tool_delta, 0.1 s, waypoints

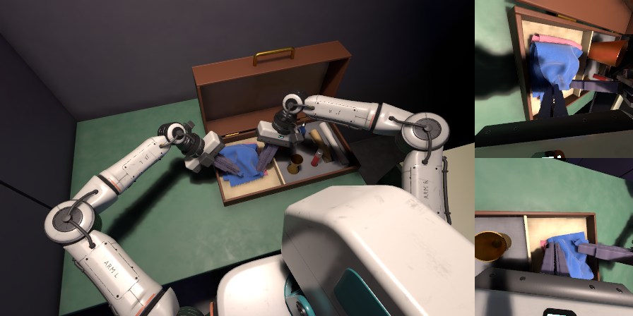R 75 718 409, -32 90 -30, -94 -34 -2, 2. L -12 714 396, 65 76 -1, 70 -60 38, 3. Base. Camera 1584, 0 85 53, 100 1 0

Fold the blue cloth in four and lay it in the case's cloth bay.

R502499500500500500510 L496498500500500501510 B500500500
